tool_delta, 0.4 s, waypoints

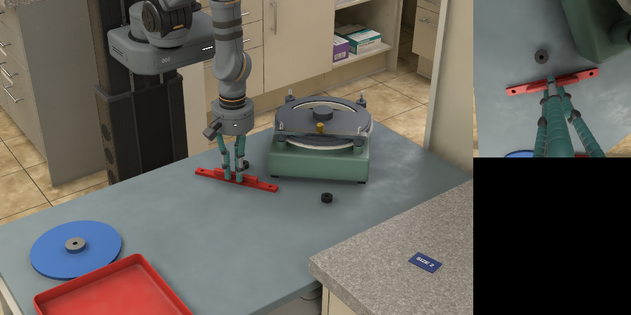R -35 967 1474, -1 100 1, 100 1 9, 20. Base. Camera 993, -2 53 85, 100 3 0

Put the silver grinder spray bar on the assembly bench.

R500500501500500501517
